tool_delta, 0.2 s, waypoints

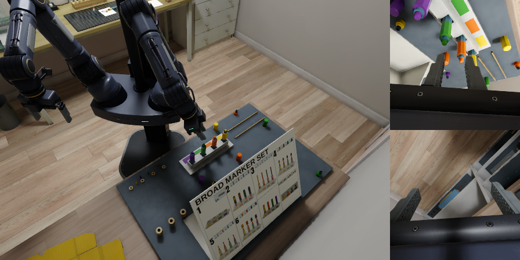R -518 649 564, 0 100 0, 100 0 -9, 110. L 41 712 547, 42 91 0, 0 0 100, 31. Base. Camera 1726, 1 78 62, 100 -2 0

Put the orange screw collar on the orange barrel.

R500500500500500500500 L476545523487508468501 B500500500
